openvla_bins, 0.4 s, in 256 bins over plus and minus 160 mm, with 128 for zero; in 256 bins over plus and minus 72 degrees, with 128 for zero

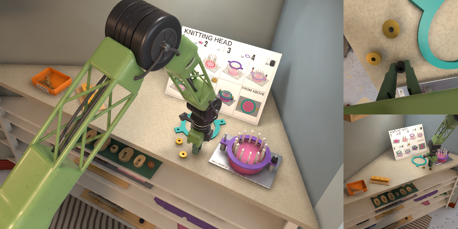R 94 139 1303, -6 72 70, 47 -60 65, 20. Camera 1004, 5 -71 -70

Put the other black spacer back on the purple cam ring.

128 122 122 128 128 128 21
